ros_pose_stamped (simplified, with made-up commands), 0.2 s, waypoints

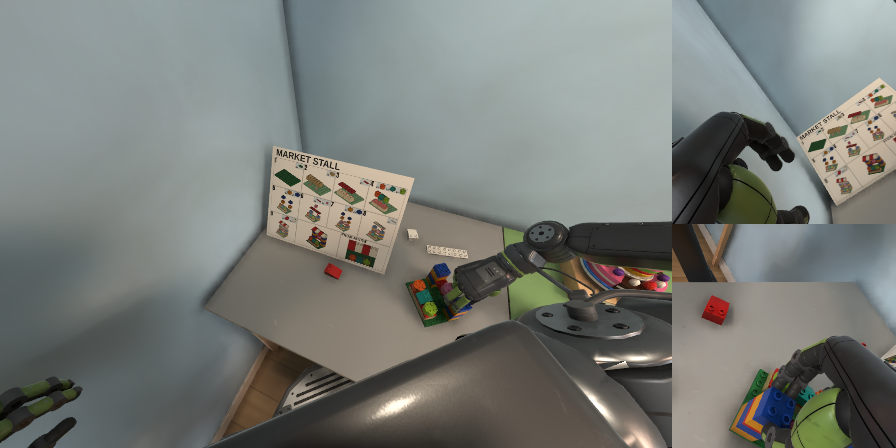R 177 -382 91, -4 2 -100, 10 100 1, 30, tips 15 24 124, 24 69 125, 5 69 125, -10 43 56, -22 42 51. L 198 302 271, 55 -54 -64, -45 46 -77, 42, tips 15 -18 124, 24 -76 126, 6 -75 125, -10 -40 66, -21 -39 59. Base. Head -19 51. Camera 90 -25 636, 60 -21 -77, -32 -95 0
right_pose: {position: {x: 0.1770, y: -0.3825, z: 0.0914}, orientation: {x: -0.049, y: -0.999, z: -0.008, w: 0.019}}
right_gripper: {position: 0.0298}
right_thumb: {thumb_x: 0.0150, thumb_y: 0.0241, thumb_z: 0.1240}
right_index: {index_x: 0.0237, index_y: 0.0690, index_z: 0.1254}
right_middle: {middle_x: 0.0055, middle_y: 0.0688, middle_z: 0.1251}
right_ring: {ring_x: -0.0100, ring_y: 0.0433, ring_z: 0.0558}
right_little: {little_x: -0.0218, little_y: 0.0416, little_z: 0.0512}
left_pose: {position: {x: 0.1978, y: 0.3020, z: 0.2709}, orientation: {x: -0.344, y: 0.837, z: -0.391, w: 0.166}}
left_gripper: {position: 0.0425}
left_thumb: {thumb_x: 0.0147, thumb_y: -0.0180, thumb_z: 0.1242}
left_index: {index_x: 0.0237, index_y: -0.0756, index_z: 0.1255}
left_middle: {middle_x: 0.0062, middle_y: -0.0754, middle_z: 0.1253}
left_ring: {ring_x: -0.0095, ring_y: -0.0399, ring_z: 0.0661}
left_little: {little_x: -0.0211, little_y: -0.0392, little_z: 0.0593}
base: {forward: 0.0000, left: 0.0000, turn_left: 0.000}
head: {pan: -0.330, tilt: 0.885}

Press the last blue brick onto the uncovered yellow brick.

right_pose: {position: {x: 0.1771, y: -0.3833, z: 0.1080}, orientation: {x: -0.049, y: -0.999, z: -0.007, w: 0.019}}
right_gripper: {position: 0.0440}
right_thumb: {thumb_x: 0.0151, thumb_y: 0.0164, thumb_z: 0.1240}
right_index: {index_x: 0.0236, index_y: 0.0770, index_z: 0.1255}
right_middle: {middle_x: 0.0055, middle_y: 0.0768, middle_z: 0.1251}
right_ring: {ring_x: -0.0100, ring_y: 0.0428, ring_z: 0.0589}
right_little: {little_x: -0.0218, little_y: 0.0406, little_z: 0.0537}
left_pose: {position: {x: 0.1978, y: 0.3015, z: 0.2710}, orientation: {x: -0.344, y: 0.837, z: -0.391, w: 0.166}}
left_thumb: {thumb_x: 0.0147, thumb_y: -0.0181, thumb_z: 0.1242}
left_index: {index_x: 0.0242, index_y: -0.0763, index_z: 0.1255}
left_middle: {middle_x: 0.0061, middle_y: -0.0752, middle_z: 0.1253}
left_ring: {ring_x: -0.0095, ring_y: -0.0399, ring_z: 0.0663}
left_little: {little_x: -0.0208, little_y: -0.0393, little_z: 0.0584}
base: {forward: 0.0001, left: 0.0001, turn_left: 0.000}
